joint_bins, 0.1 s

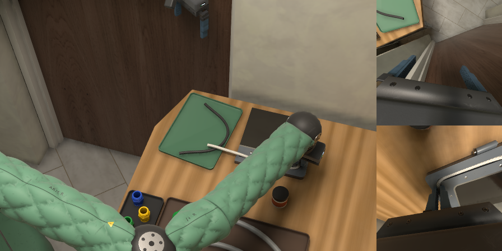R joints 61 65 -67 77 82 -69 -15, 855 -651 32, 22 10 -97, -41 91 0, 7. L joints 79 7 -76 72 75 -98 63, 872 -162 175, 0 0 -100, 0 100 0, 110. Torso joints 675. Camera 81 -1197 1411, 36 48 -80, 78 -62 -3

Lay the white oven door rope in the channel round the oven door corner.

129 126 128 125 130 126 117 9 128 128 128 128 128 128 128 255 128
